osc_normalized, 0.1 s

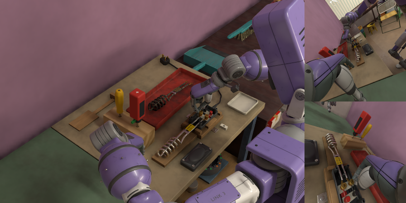R 490 -89 906, 1 1 -100, 73 68 1, 0, tips 10 48 119, 17 52 123, 7 45 63, -10 43 56. L 435 324 984, 1 0 -100, -23 97 0, 66, tips 15 8 124, 16 -102 125, 6 -43 74, -10 -40 66. Base. Camera -154 909 1926, 51 -57 -64, -74 -68 2

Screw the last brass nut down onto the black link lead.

[0.000, 0.000, 0.000, 0.000, 0.000, 0.000, 1.00, 0.000, 0.000, 0.000, 0.000, 0.000, 0.000, 0.000, 0.000, 0.000, 0.000, 0.000, 0.000, 0.000, 0.000, 0.000, 0.000, 0.000, 0.000, -0.37, 0.000, 0.000, 0.000, 0.000, 0.000, 0.000, 0.000, 0.000, 0.000, 0.000, 0.000, 0.000, 0.000, 0.000, 0.000]
